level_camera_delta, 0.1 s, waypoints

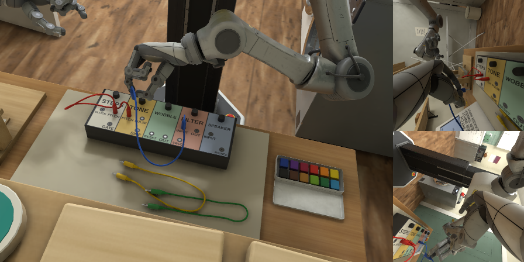R -236 495 685, 84 35 -41, 44 -1 90, 39, tips 13 13 128, 16 89 130, 6 47 80, -11 44 72. L -84 553 535, -50 63 -59, 81 10 -58, 0, tips 18 -41 123, 20 -60 124, 7 -49 68, -11 -46 61. Base. Camera 1466, 7 78 62, 100 -10 0

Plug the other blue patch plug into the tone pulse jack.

R500500500500500500500 L515531513479510505501t502489495i501511494m500500499r500501501
